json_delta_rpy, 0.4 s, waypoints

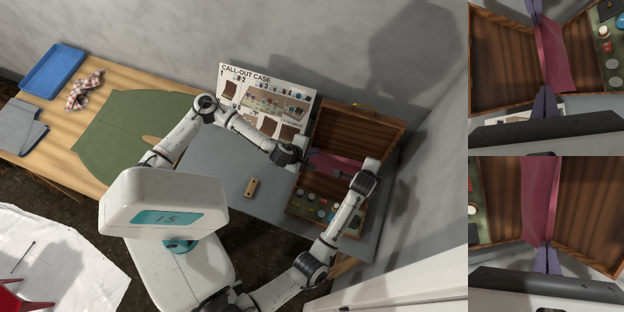R 748 -81 994, 61 22 -76, 64 42 64, 2. L 630 92 996, 69 5 -72, -63 -43 -64, 2. Base. Camera 139 -276 2114, 18 42 -89, 84 -53 -8

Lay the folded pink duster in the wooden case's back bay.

{"right": {"position": {"x": 18.4, "y": 9.8, "z": -48.3}, "rotation": {"roll": -2.3, "pitch": 1.5, "yaw": -0.1}, "grip": 0.00}, "left": {"position": {"x": 16.8, "y": 12.6, "z": -47.5}, "rotation": {"roll": -1.4, "pitch": 2.3, "yaw": 0.1}, "grip": 0.00}, "base": {"forward": 0.1, "left": 0.1, "turn_left": 0.0}}
